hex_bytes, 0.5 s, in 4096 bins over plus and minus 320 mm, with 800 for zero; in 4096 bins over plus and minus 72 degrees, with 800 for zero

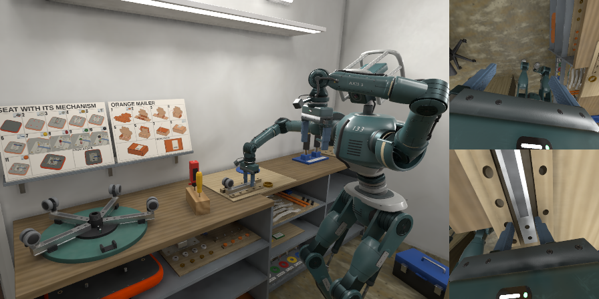R 145 584 1490, 0 100 1, -63 -1 78, 43. L 303 206 904, 0 100 0, -27 0 96, 110. Base. Camera 1408, 0 25 97, 100 -1 0

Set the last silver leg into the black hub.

8008018378008008009B0800800800800800800000800800800
